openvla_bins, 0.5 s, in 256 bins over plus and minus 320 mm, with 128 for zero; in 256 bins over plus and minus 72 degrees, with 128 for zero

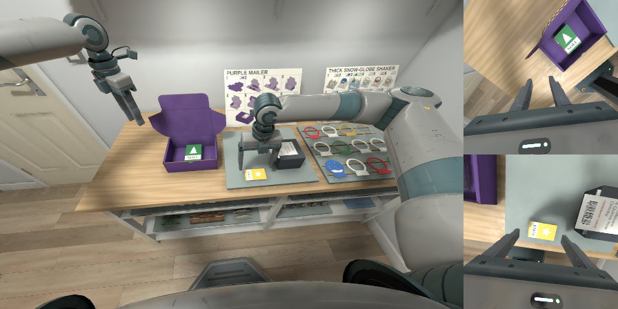R 97 44 624, -1 65 76, 99 -7 7, 112. L -359 -132 578, 0 66 75, 84 40 -35, 44. Base. Head -6 49. Camera 1387, 0 -66 -75

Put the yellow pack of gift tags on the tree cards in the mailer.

128 129 129 128 128 128 223 128 128 128 128 128 128 88 128 128 128 128 128
